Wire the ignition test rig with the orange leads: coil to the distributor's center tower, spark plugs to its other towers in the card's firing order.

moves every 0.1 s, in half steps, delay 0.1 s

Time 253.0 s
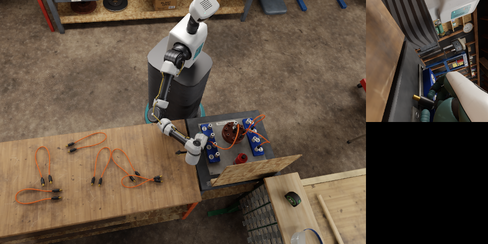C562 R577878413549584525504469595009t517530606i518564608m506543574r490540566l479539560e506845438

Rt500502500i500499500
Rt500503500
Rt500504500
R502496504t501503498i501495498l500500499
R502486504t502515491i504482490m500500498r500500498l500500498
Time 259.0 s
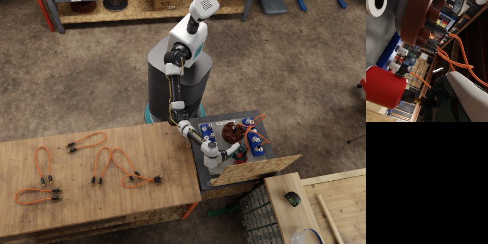C562 R631840379593519470533487593001t515536604i518559607m507545563r490544556l478542551e535843434

R499486504t508527482i507473478
Rt506524486i506475482m500500499l500501499
Rt505520489i505478485m500501498r500501498
Rt504516492i504482489m500501497l500501498
Rt503513495i503485492m500500499l500500499
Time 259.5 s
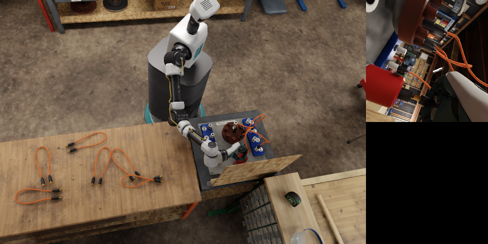C562 R631839379593519470533487593002t518535605i518559607m507546562r490544555l478543550e535842434

Rt502513495i503486492r500499500
Rt502513494m500499502l501499501
hold
hold
R498498503496500499500
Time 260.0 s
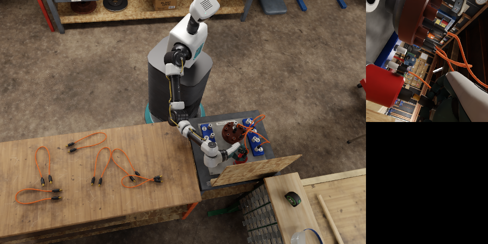C562 R631839378593519470533487593003t520534606i518559607m507545562r490543555l478542550e535842434

R496500502490500500500
R496504502491500499500
R496506502
R498510503
R498512503499500502500t502517491i504483489r500500501l500500501
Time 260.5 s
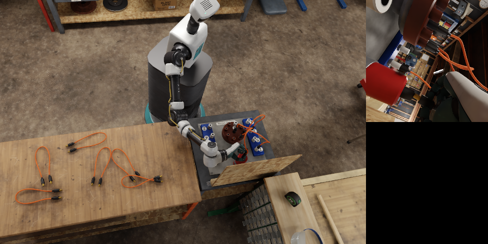C562 R630840378594517469533491594003t520534606i518559607m507545562r490543555l478542550e534843434

Rt502520488i504480486
Rt503523486i505478484
Rt504526483i506476481
Rt505528481i507473478
Rt505528480i507472477
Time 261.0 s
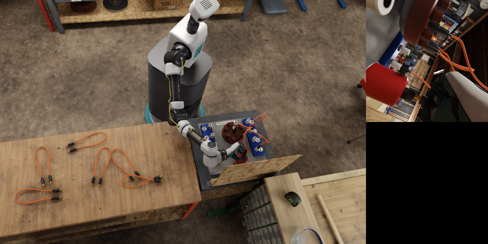C562 R631840379594516469533492594002t518535605i518559607m507545562r490543556l478542551e535843435

R499506502
R499500502t505527481
R499494502
R499490502
R498486503
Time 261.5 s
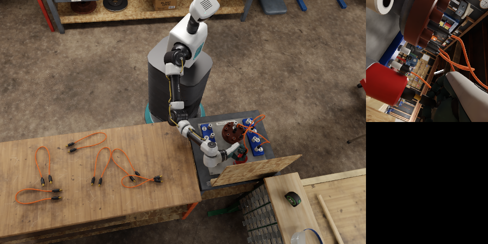C562 R631840378593517469533491594001t518537604i518560607m507545562r490543556l478542551e535843434

Rt505523485i507474480
Rt504520488i506476483m500501498r500501498l500501499
Rt503516492i505480487l500501498
Rt501512495i503483490
Rt501511495i503485491m500500501l501500500
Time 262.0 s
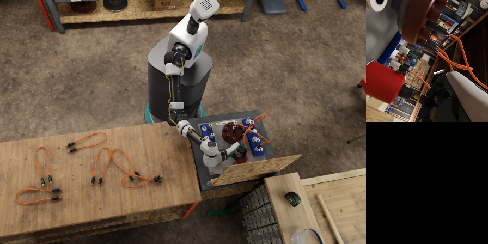C562 R630839378593517469533492594002t519536605i518559607m507546561r490544554l477543550e534843434

R505498504502500497500
R508500503505500496500t502513494m500499502r500500501l501499501
R506504502505500496500
R503506502
R500508503
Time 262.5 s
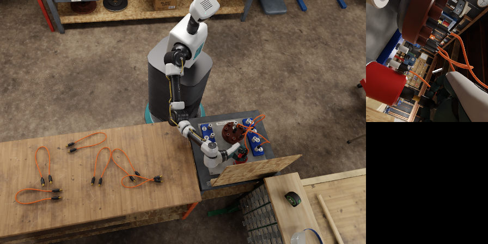C562 R632839378594516469533488594003t518534606i520559607m507545562r490544555l478542550e535843434

R498508503
R498506503t502515493i502484490l500500501
Rt503518490i503481487r500500501
Rt504521488i504479485
Rt504524485i505476482
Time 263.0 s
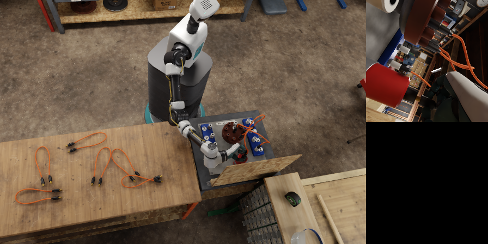C562 R631841378594516469533488594002t518535605i519559607m507545562r490544556l478542551e536843435

Rt505527483i506475480
R500502503t505529480i507473477
R499506502
R498512503500500497500
R496516502t506526482
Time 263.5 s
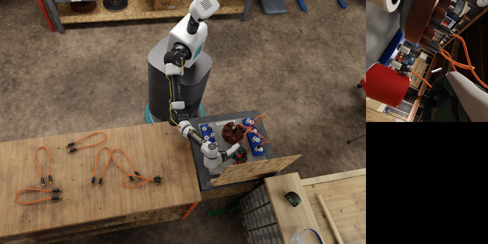C562 R632841378594516469533488594000t517537604i518559607m507545562r490544556l478542551e536843435

R496518502
R497520500
hold
Rt506526481i507472478
hold
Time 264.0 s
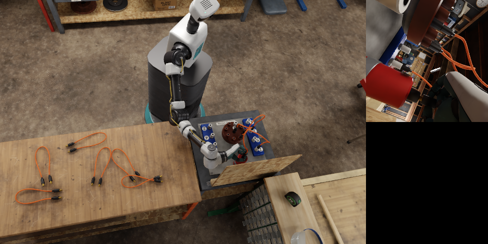C562 R632842378594514469532488594000t516538604i518559607m507545562r490544556l478542551e536843435

hold
R493522500500500503500
R490528500
R490534500
R491536499502502504500i507471475
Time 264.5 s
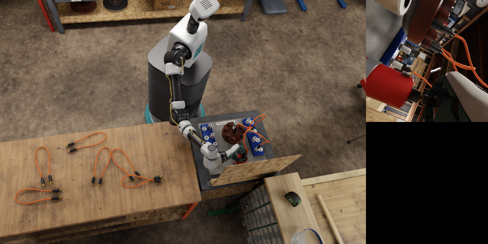C562 R632842378594514469532488594000t514539604i518560608m507546562r490544556l478542551e536843435

R491536499
hold
hold
R491540499
R488546499
R487550498
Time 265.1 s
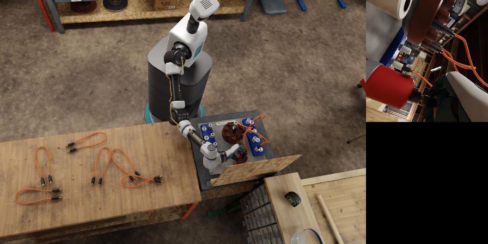C562 R631843378594515469533487593000t514539604i518560609m507546562r490544556l478542551e536843435

R487550498i508470472
R488546499
R487530501499498504500
hold
hold
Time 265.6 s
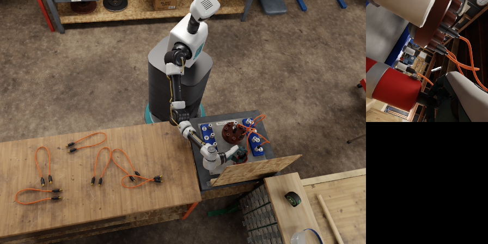C562 R632846377594515469533487593000t512540604i518561611m507546562r490544556l478542551e537844435

hold
R493512502499500502500t507518487i506474480
R499500504500500500500t503507496i502489495
R500498503t500499500i500501500m500500501
R498498503t500497500i500503500
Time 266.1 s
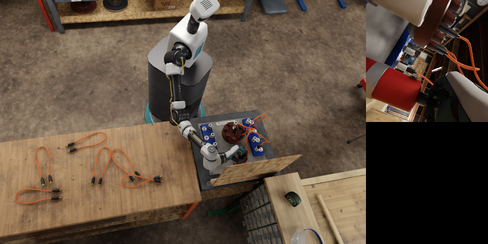C562 R632846378594516469533487593000t512539604i518561611m507546562r490544556l478542551e537844435

R498494503496500502500t500495500i500505499
R498488506492500504500t503489503i500505497m500498505r500498503l501498504
R497482508486500505500t504491503i500504496m500498509r500499503l500499503
R499478509485500507500i500501497m500499507r500499505l501498506
R499480509488500506500t503499500i500498499m500498508r500499503l500500503
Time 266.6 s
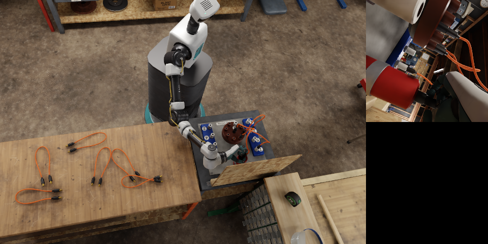C562 R631844378593516468534494594013t515529606i517569608m507544569r490542559l478540554e535844435

R498484506491500506500m500500506r500497504l500500503
Rm500500503r500498504l500500502
R499494504497500500500t501500500
hold
Rr500500502l501500501
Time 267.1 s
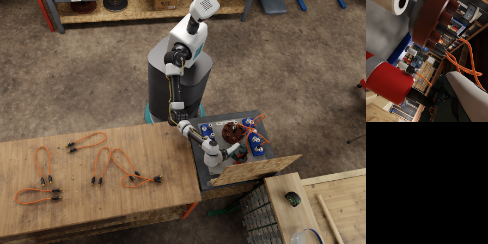C562 R631842378593517467534500594012t517528606i517567608m507543575r490540565l478540558e535844435

hold
Rt500504500i500495500l501499501
hold
Rt500504500i501495500
Ri500501500
Ri500501500
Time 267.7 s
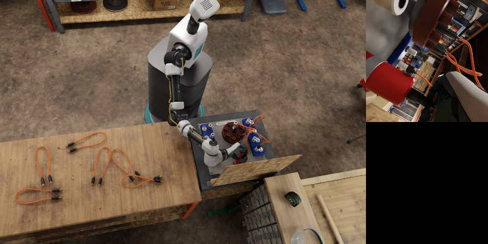C562 R631842379593517467534500594006t517532606i518563608m507543575r490540566l479539560e535844435

Rt500498500i500499500
Rt501509494i502486493m500500498r500501498l500501499
Rt503522486i505476484m500500497r500500497l500500498
Rt504529480i507471477m500500497r500500497l500500497
R496496502i506473479m500500497r500500497l501500497
Ri507472479m500500497r500500497
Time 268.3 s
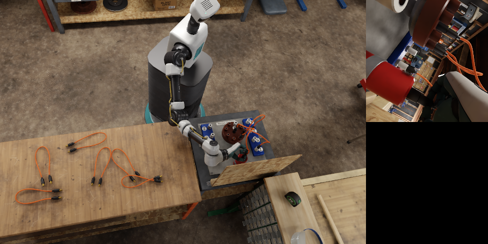C562 R632842378593517467534500594001t518536604i518560607m507543571r491540564l479539557e535844435

Rt503521487i505477485
Rt501507496i502490496m500500501r500500501l500500501
Rt500498499i500500499m500500502
Rt500497501i500502499
hold
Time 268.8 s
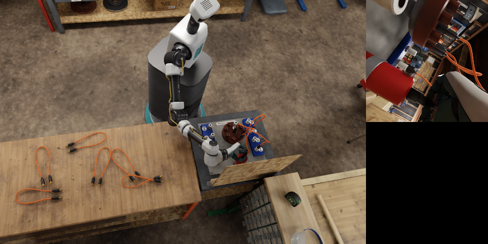C562 R631842378593517467534500594003t518534605i518562608m507543571r491540563l479539557e535844435

hold
Rt500500499
Rt500501498i500498499
hold
R500496503
R503498502
hold
R500496503i501498499
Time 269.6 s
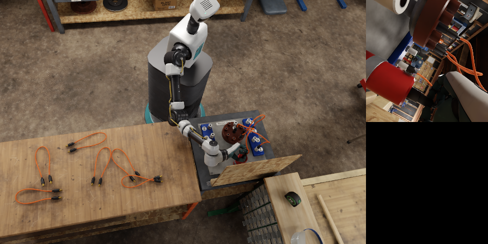C562 R632842378593517467534500594005t518533604i518563607m507543571r491540563l479539557e535844435

R499496504500498500500
hold
Ri500497499
Rt501510497i501490495m500500502r499501502l500500502
Rt503522490i504480488m500500499r499501499l500501500
Rt504529481i506474480m500500497r500500497l500500498
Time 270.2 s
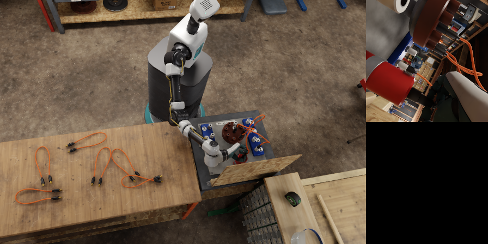C562 R632842378593517468533500594003t518534604i518562607m507543571r490540564l479539557e536844435

Rr500500497
Rt504528480i506473480m500500497r500500497l501500498
Rt504527481m500500497r500500497l501501498
R498496506m500500497l500501498
Rm500500497r500501497l500500498
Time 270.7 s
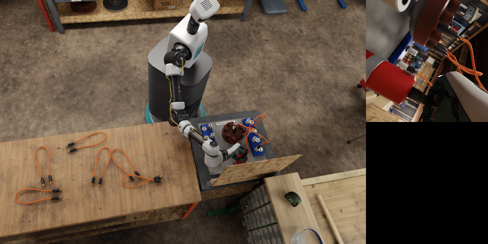C562 R632842378593517468533500594000t518538604i518562607m507543567r490540560l479540555e536844435

Rm500500497l500500498
hold
Rm500501499r500501499l500501499
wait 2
Rt502515491i503483491
Rt500499500i500499500m500499500
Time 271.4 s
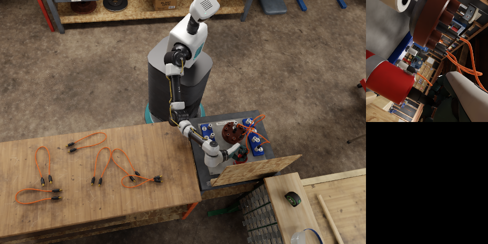C562 R632842378593517468533500594000t518538604i518562607m507544563r490542557l478541552e536844435

Rt500498500i500502500
Rt500498501i500503500
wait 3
Rt500500499i500499499
Ri500499500
R502496507i500499500
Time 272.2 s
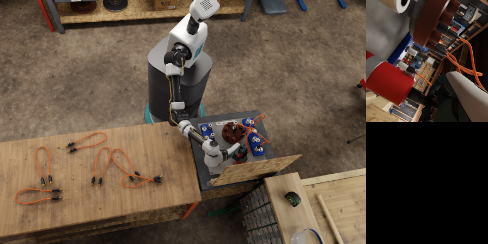C562 R632842378593517468533500594005t517534605i518564607m507543563r490542557l478541552e536844435

R504496508t500501498
hold
hold
Rt500499502i500496501m499500511r500498509l501498508
Rt500498502
Ri500496500
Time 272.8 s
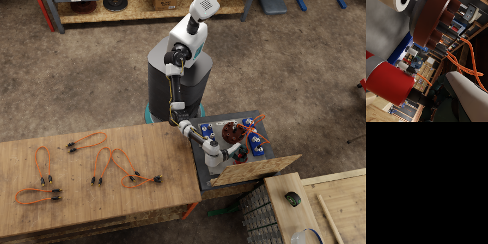C562 R632843379593517468533500594005t517533604i518563607m506543566r490541559l479540553e536844435

Ri500495500
Ri500499499
Rt501513494i502488493m500501499r500501499l500500499
Rt503525486i505479484m500500497r500500497l500500497
Rt505532478i507473477
Rm500500497r500500497l501500497
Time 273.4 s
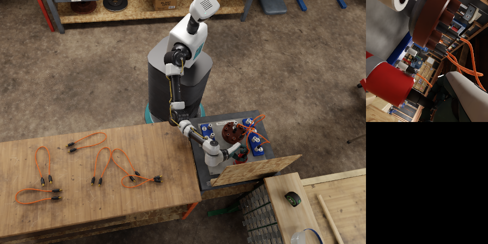C562 R633842379593517468533500594002t517534605i518558607m506544572r490540564l479539558e536844435

Ri507473477m500500497r500500497l501501498
Rm500500497r500500497l501501498
Rm500500497r500500497l500500498
Ri507473478m500500497r500500497l500500498
hold
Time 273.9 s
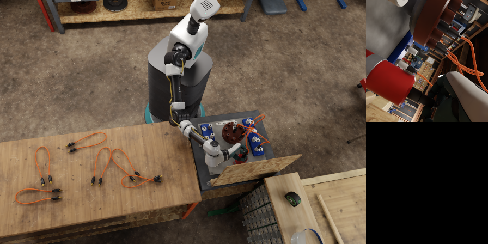C562 R633842378593517468533500594000t518537605i519557607m506544565r491540559l479540554e536844435

Rm500501498r499501498l500501498
hold
hold
R495498506r500501499l500501499
R496496505t505530476i507474475
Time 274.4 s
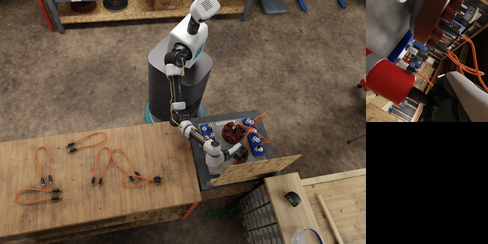C562 R634842378593516468533500595000t518539605i520550606m506546560r490541557l479541552e537844435

R492490504500500500500t506531474i507475476r500502499
R492486507
R492484507500500500500t506532472i507474473
R494486508t507532471i508473471
hold
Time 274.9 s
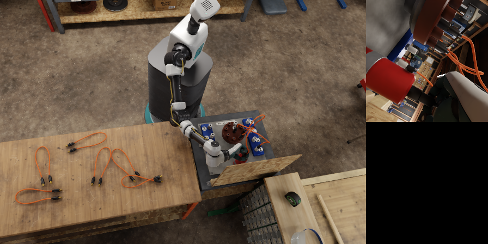C562 R634842378593516468533500594000t517542607i519551608m506546561r490542556l478542551e537844435

Rt507531470i508472470
hold
R495492506t506528474i507474473m500499502
R499494504t503515488i503488488m500499504r500499502l501499503
R499496504500500500500t500495497i499508497m500496508r500498505l501498507
Rt500486500i498515499m500498512r500498509l500499505
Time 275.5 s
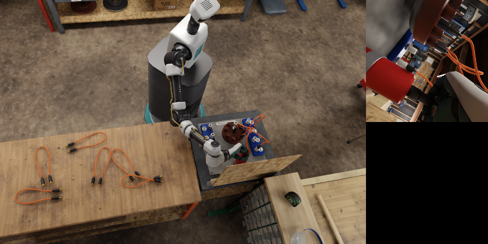C562 R634842378593516468533500594000t517542607i519551608m506546561r490542557l479541553e537843435

Rt500485501i498515500m500499513l500499503
R499498502t500488501i499511500m500501510l500500502
R500500500t500496499i500503500m500501508r500500502
R499498502t500500499m500501507l500500502
R495498504500500503500t500502499
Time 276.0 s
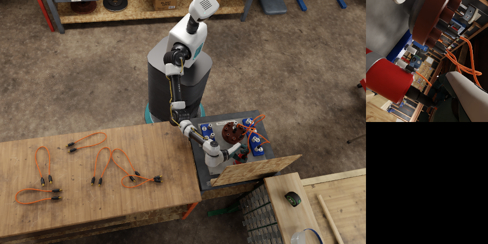C562 R633841378593516468533500594014t517526607i518567607m506543573r490540566l478540558e537843435

R492496504m500502505
R492496504500500503500
Rl501499500
hold
Rm499500501
hold
Rt500505500i500496501m500499497
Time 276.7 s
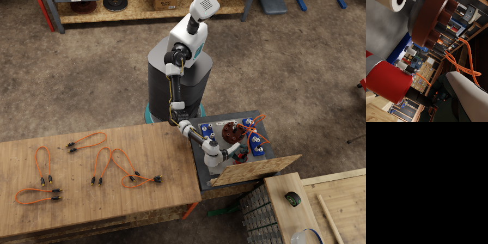C562 R631842378593517468533500595013t517528607i518567607m506545579r490540566l479539559e536843435

Rm500499496
R499494504i500495500
Ri500500499m500500498
Rt500501500
Rt500501500
Rt500502500
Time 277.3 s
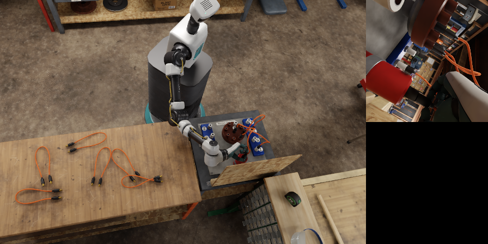C562 R631841378593517468533500595005t517534607i518565608m506544574r490540566l479539559e535843435

Rt500503500
hold
Rt501503497i501495498
Rt502515490i503483491m500500497r500500498l500501498
Rt504525481i506474482r500500497l500500497
Rt504528479i506473480m500500497r500500497
R498496503t504528480m500500497r500500497l501500498
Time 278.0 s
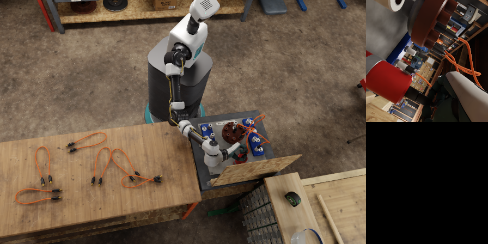C562 R631841378593517468533500595001t518537604i518562606m506544572r490540565l479539558e535843435

Rt503522487i505478487
Rt501507496i501491496m500500501r500500501l500501500
Rt500498500i500500499l500500501
Rt500497501i500501499
hold
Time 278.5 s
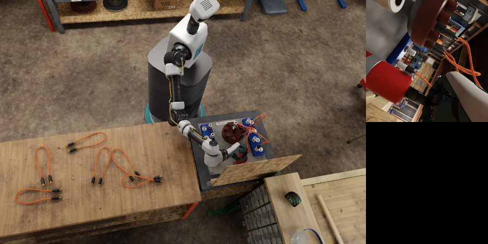C562 R631841378593517468533500595002t518536605i518563607m506544571r490540563l479540556e535843435

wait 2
R502496504
R504496505t500500499i500498499
hold
R501496506
Rt501501498
